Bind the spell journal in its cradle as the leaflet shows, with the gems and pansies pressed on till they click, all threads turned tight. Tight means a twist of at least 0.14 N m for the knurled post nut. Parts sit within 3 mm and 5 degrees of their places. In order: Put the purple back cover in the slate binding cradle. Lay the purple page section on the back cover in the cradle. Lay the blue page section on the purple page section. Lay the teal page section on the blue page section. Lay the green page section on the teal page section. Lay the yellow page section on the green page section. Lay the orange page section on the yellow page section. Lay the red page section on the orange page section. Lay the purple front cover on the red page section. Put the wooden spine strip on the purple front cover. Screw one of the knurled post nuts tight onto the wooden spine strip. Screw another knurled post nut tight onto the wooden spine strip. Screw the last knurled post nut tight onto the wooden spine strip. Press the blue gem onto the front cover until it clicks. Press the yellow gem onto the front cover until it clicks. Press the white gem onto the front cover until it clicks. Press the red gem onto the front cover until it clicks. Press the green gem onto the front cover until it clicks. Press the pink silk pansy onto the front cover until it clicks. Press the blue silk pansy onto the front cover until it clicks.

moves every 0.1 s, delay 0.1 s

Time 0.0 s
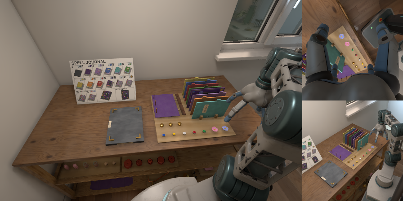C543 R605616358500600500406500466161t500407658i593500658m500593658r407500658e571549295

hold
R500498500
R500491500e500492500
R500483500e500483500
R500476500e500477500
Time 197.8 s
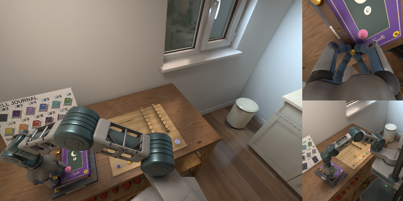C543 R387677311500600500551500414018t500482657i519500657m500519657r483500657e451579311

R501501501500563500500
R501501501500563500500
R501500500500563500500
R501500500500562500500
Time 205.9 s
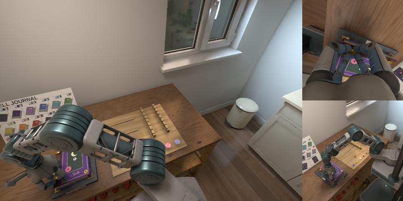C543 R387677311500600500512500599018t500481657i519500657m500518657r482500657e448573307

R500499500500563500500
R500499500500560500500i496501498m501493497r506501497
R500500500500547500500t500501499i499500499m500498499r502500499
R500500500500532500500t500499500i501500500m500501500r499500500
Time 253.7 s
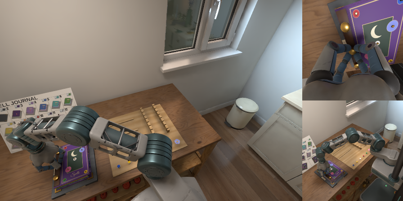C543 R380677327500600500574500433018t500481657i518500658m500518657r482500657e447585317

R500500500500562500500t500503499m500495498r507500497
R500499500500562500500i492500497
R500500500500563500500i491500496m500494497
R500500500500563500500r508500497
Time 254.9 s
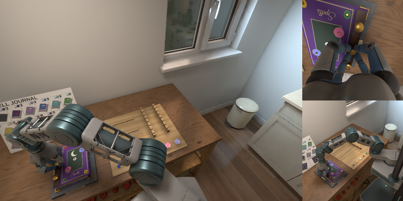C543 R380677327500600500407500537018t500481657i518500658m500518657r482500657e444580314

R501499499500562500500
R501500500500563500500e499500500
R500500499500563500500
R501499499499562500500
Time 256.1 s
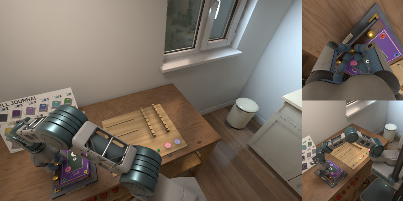C543 R380677327500600500596500528020t500480657i519500658m500519657r481500657e441577310

R500500500t500497500r497500500
Rt500498500
R500500500500500500500
Ri503500500m500502500r498500500
Rt500499500r498500500
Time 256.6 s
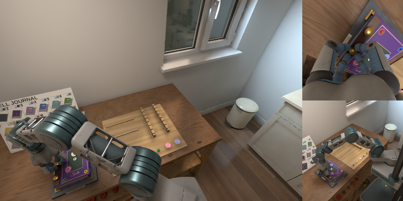C543 R380677327500600500597500523025t500478657i522500658m500521657r479500657e441577310

R500499500500486500500i502500500m500502501
R500499500500463500500t500499501
R500499500500445500500
R500499500500439500500
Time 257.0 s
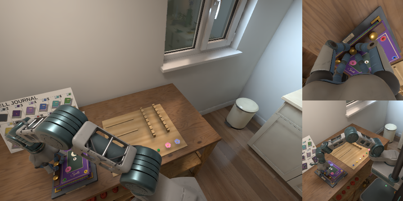C543 R380677327500600500578500563028t500477658i524500658m500523658r477500657e442577311

R500499500500437500500
R501499500500437500500
R501500501500438500500
R500500500499438500500
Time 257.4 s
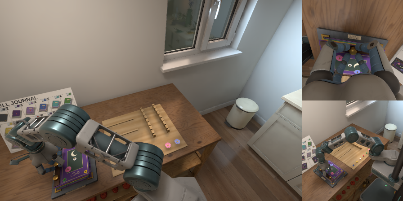C543 R380676327500600500500500600028t500477658i524500658m500524658r477500657e443578313

R500500500499437500500
R500500500500437500500
R500500500500438500500
R500500500500438500500
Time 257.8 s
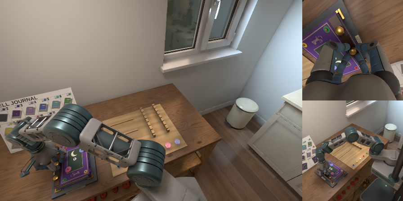C543 R380676327500600500421500562028t500477658i524500658m500524658r477500657e443579314

R500500500500438500500
R500499500500438500500
R500500500500438500500
R500500500500437500500
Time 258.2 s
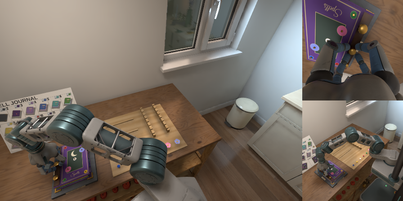C543 R380676327500600500403500478028t500477658i524500658m500524658r477500657e444581315

R500500500500437500500
R500500500500438500500
R500500500500438500500
R501500500500438500500e504507504
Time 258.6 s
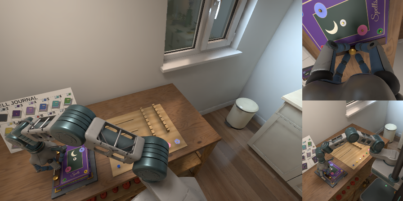C543 R380677327500600500457500410028t500477658i524500658m500524658r477500657e445582316

R501500500500438500500
R500500500500438500500
R500499500500437501500
R500500500500437501500
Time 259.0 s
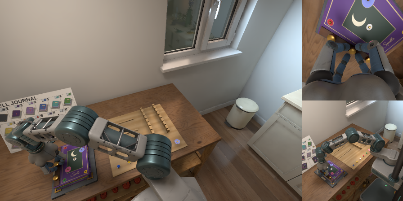C543 R380677327500600500543500410028t500477658i524500658m500524658r477500657e447584317

R501500501500446500500t500506500i494500500m500494500r505500500
R500501500500461500500
R500501499500476500500t500506500i494500500m500494500
Rt500501499m500494499r505500500
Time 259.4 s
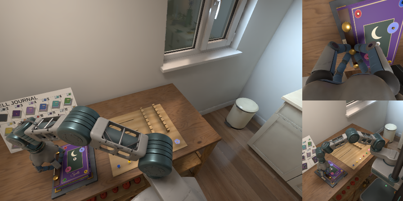C543 R380677327500600500585500448020t500481658i520500658m500519658r480500657e447585318

Rt500500499i499500499m500499499r502500500
Rt500506498i494500497m500495498r505500498
Rt500508497i490500495m500492496r507500496
R500500500500504500500
R500500500500525500500
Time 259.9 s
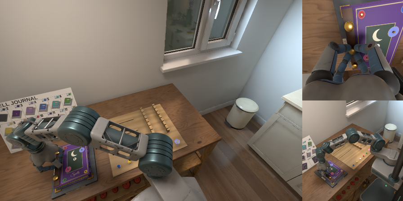C543 R380677327500600500587500451017t500482658i519500658m500518658r482500657e447585318

R500500500500547500500m500492496
R500500499500560500500
R500499499500562500500
R500499499500563500500
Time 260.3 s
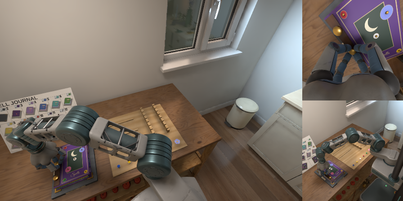C543 R380677327500600500549500413017t500482658i519500658m500518658r482500657e446584317

R500500500500563500500
R500500500500562500500
R500499500500562500500
R500500500500563500500e499499499
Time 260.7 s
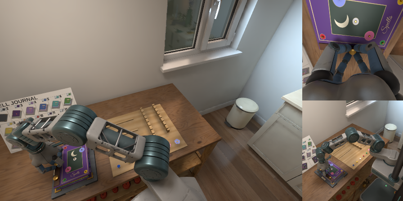C543 R380677327500600500462500407017t500482658i518500658m500518657r482500657e445582316

R500500499500563500500
R501499499499562500500
R500500499499562500500
R500500499500562500500
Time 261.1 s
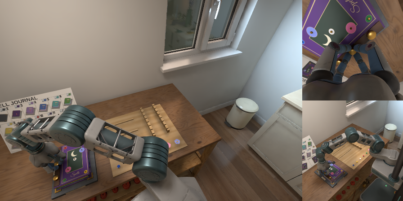C543 R380677327500600500404500472017t500482658i518500657m500518657r482500657e445582316

R500499499500563500500
R500500499500563500500i493499497r508499496
R501500499500562500500
R501499499500562500500
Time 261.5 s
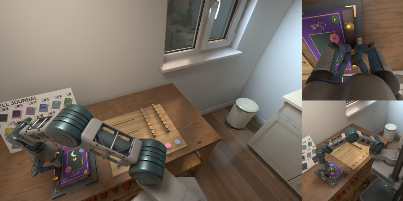C543 R380677327500600500425500566017t500482658i518500657m500518658r482500657e443580314

R500499500500562500500
R500500499500563500500
R500500499500563501500
R500499499500562501500
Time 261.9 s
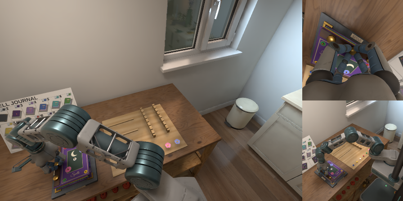C543 R380677327501600500493500600017t500482658i518500658m500518658r482500657e442579313

R500499499500562500500
R500500499500562500500
R500500499500560500500t500504498i494500497m500493497r506500497
R500499500500548500500t500501499i498500499m500498499r502500499
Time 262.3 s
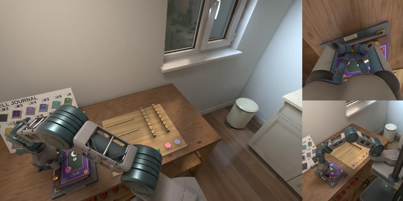C543 R380677327500600500580500559017t500482658i519500658m500518658r482500657e441577311

R500499500500532500500t500499500i501500500m500501500r499500500
R500500500500516500500t500497500i503500500m500503500r496500500
Rt500495500i504500500m500505500r495500500
R500500500t500496500
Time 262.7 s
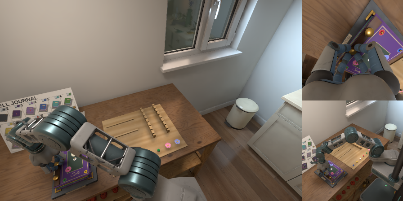C543 R380677327500600500597500524021t500480658i521500658m500520658r481500657e441577310

Ri503500500r498500500
Ri501500500
R501499500500487500500
R501499500500463500500
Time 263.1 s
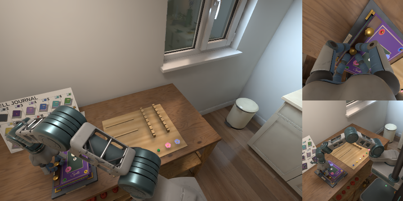C543 R380677327500600500597500523029t500477658i524500658m500524658r477500657e441577310

R500498500500445500500
R500499501500438500500e504504507
R500499500500437500500r499500501
R500500500500438500500
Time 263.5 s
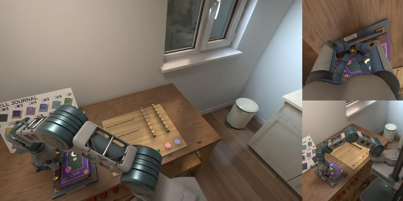C543 R380677327500600500552500585029t500477658i524500658m500524658r477500657e442578312

R500500500500438500500
R500500500500438500500
R500500501499437500500
R500500500499437500500
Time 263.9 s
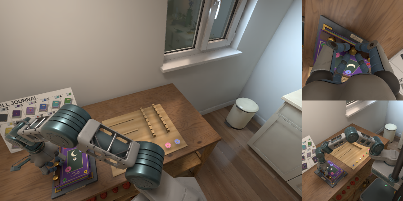C543 R380677327500600500467500594029t500477658i524500658m500524658r476500658e443579314

R500500500500438500500
R501500500500438500500
R500499500500438500500
R500500500500438500500
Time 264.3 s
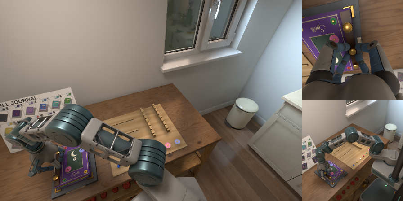C543 R380677327500600500410500543029t500477658i524500658m500524658r476500658e444580315

R500500500500437500500
R500500500500437500500
R500500500500438500500
R500500500500438500500
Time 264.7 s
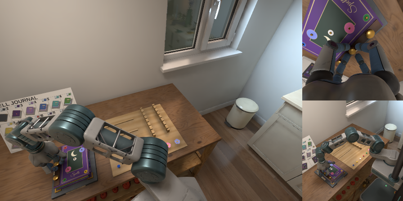C543 R380677327500600500416500446029t500477658i524500658m500524658r476500658e445582316

R500499500500438500500
R501500500500438500500
R501500500500438501500
R500500500500437501500e505506504
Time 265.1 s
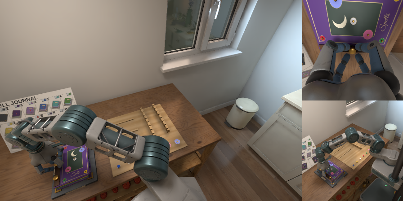C543 R380677327500600500478500403029t500477658i524500658m500524658r476500658e445583316

R500500500501437500500
R500500500501438500500
R500501499500446500500t500506500i494500500m500494500r506500500
R500501500500460500500
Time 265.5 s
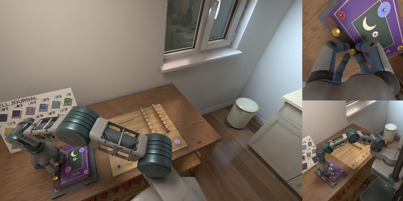C543 R380677327500600500570500428029t500477658i524500658m500524658r476500658e447585318

R500500500500476500500t500506500i494500500m500494500r506500500
Rt500500499i498500499m500494499r506500499
Rt500500499m500498499r506500499
R500500500t500505498i494500497m500495498r504500498
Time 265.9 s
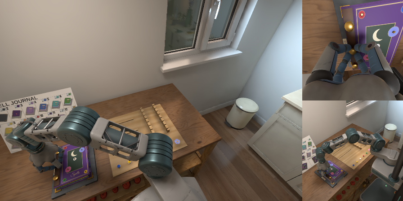C543 R380677327500600500588500452019t500481658i520500659m500519658r482500658e447585318

Rt500508497i488500495m500492496r507500496
R500500501500504500500t500506498i490500496m500494497r505500497
R500500500500525500500m500493497
R500500500500547500500i492500497
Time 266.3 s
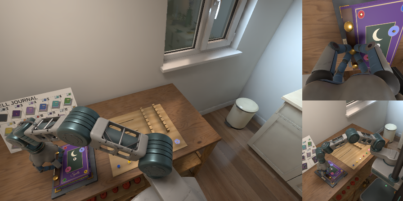C543 R380677327500600500580500440018t500482658i519500658m500518658r482500658e447585318

R500500500500560500500r506500497
R501500500500562500500i491500496m500492496r507500497
R501500499500563500500t500506498i490500496
R501500499500563500500m500491496r508500496
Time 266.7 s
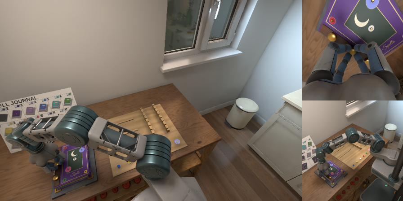C543 R380677327500600500506500400017t500482658i519500658m500518658r482500658e446583317

R500500499500562500500
R500500499500562500500
R501500499500562500500e500499499
R501500499499562500500
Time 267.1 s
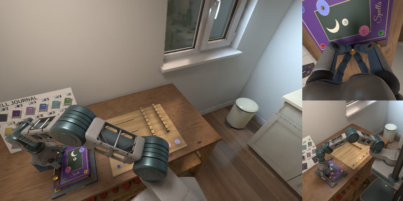C543 R380677327500600501426501433017t500482658i518500658m500518658r482500658e445582316

R500500499499563500500
R500500499500563500500
R500500499500562500500
R500500499500562500500
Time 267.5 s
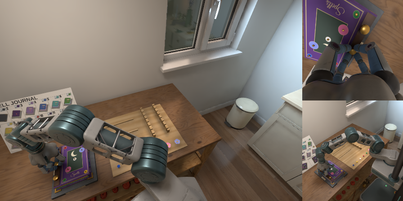C543 R380677327500600501400500505017t500482658i518500658m500518658r482500658e444581315

R500500499499562500500
R500500499500563500500
R500500499500563500500
R500500499500562500500
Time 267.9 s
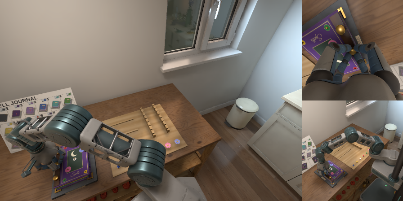C543 R380677327501600500451500587017t500482658i518500658m500518658r482500658e443580314

R500500499500562501500
R500500499500562501500
R500500499500563500500
R499500499500563500500
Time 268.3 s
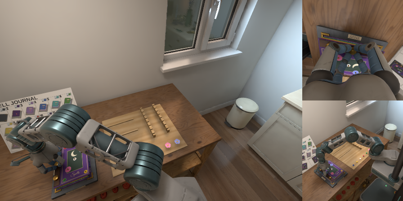C543 R380677327500600500537500593017t500482658i519500658m500518658r482500657e442578312

R500500499500562500500
R500500499500559500500t500504498i493500497m500493497r506500497
R500500500500547500500t500502499i497500499m500498499r502500499
R500500500500532500500t500499500i501500500m500501500r499500500
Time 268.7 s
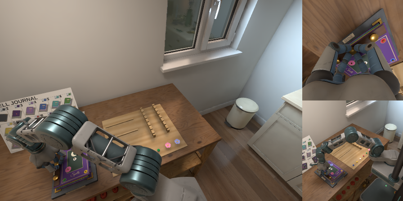C543 R380677327500600500590500543018t500482658i519500658m500518658r482500657e441577311

R500500500500516500500t500497500i503500500m500503500r496500500
R500500500500506500500t500495500i505500500m500505500r495500500
Rt500494500i505500499m500505499r495500500
Rt500497500i503500499m500503500
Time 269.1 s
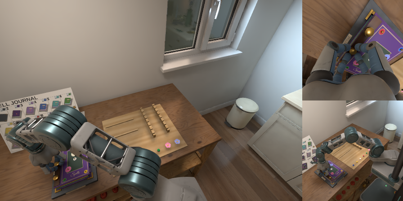C543 R380677327500600500597500523025t500478658i523500659m500522658r478500657e441577310

Ri500500499
R500499500500486500500
R500499500500463500500m500499500
R500499500500445500500
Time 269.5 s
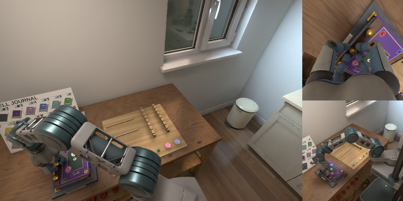C543 R380677327500600500589500545030t500476658i524500658m500524658r476500658e441577310

R501499500500438500500
R500499500500437500500
R500500500500438500500e504505507
R500500500500438500500
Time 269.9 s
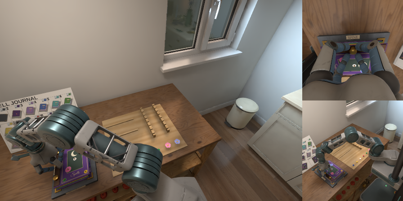C543 R380677327500600500532500595029t500476658i524500658m500524658r476500658e442577312

R501500501500438500500
R500500500500437500500
R500500500500437500500
R500500500500438500500
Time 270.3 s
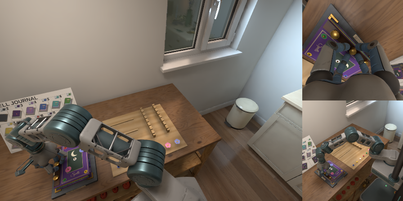C543 R380677327500600500446500584029t500476658i524500658m500524658r476500658e443579314

R500500500500438500500
R500500500500438500500
R500500500500438500500
R501500500500438499500
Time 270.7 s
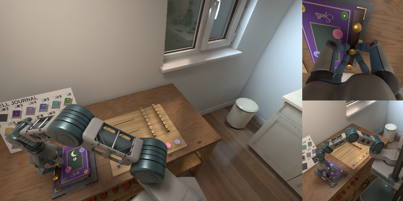C543 R380677327500600500400500500029t500476658i524500658m500524658r476500658e444581315

R500500500500437499500
R500500500500437500500
R500499501500438500500
R500499500500438500500
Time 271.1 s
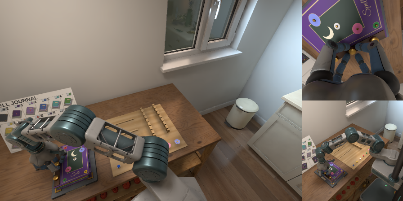C543 R380677327500600500429500429029t500476658i524500658m500524658r476500658e445582316

R500500500500438500500
R500500499500437500500
R501500500500437500500
R500500500500438500500e504507503
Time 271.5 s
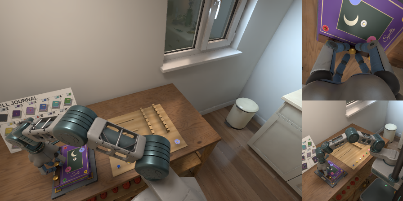C543 R380677327500600500511500401029t500476658i524500658m500524658r476500658e446583317

R500500500500438501500
R501501500500446500500t500506500i494500500m500494500r505500500
R500501500500460500500
R500501500500476500500t500506500m500494500r505500500
